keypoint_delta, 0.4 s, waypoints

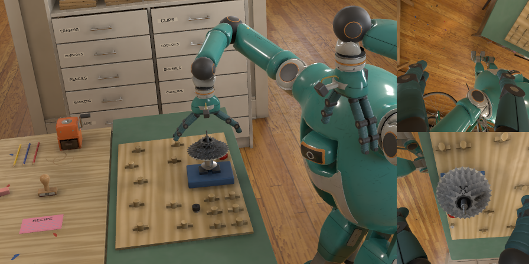R -38 926 1697, -1 100 -2, -100 -1 -8, 126, tips 0 -101 126, 12 102 129, -12 102 129. L 269 622 1127, 0 100 0, -42 0 91, 126, tips 0 75 145, 12 -74 147, -12 -74 147. Base. Camera 1092, -3 47 88, 100 7 0

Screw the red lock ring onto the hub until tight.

R500488500t500507506i500491505m500491505 L500500499500500501500501501 B500500500
